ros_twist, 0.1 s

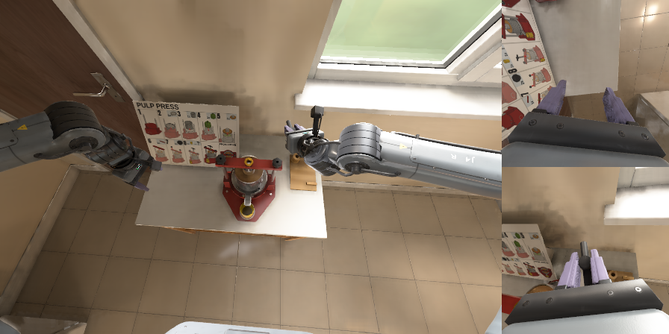R 582 -106 309, 78 21 -59, 26 -97 0, 23. L 411 359 230, 0 0 -100, -95 31 0, 70. Base. Head 4 66. Camera 219 4 801, 41 3 -91, 7 -100 0

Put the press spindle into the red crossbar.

right_twist: {linear: {x: -0.106, y: 0.153, z: 0.123}, angular: {x: 0.00, y: 0.00, z: 0.37}}
right_gripper: {position: 0.000}
left_twist: {linear: {x: 0.000, y: 0.000, z: 0.000}, angular: {x: 0.00, y: 0.00, z: 0.00}}
left_gripper: {position: 0.070}
cmd_vel: {linear: {x: 0.000, y: 0.000}, angular: {z: 0.00}}
head: {pan: 0.00, tilt: 0.00}
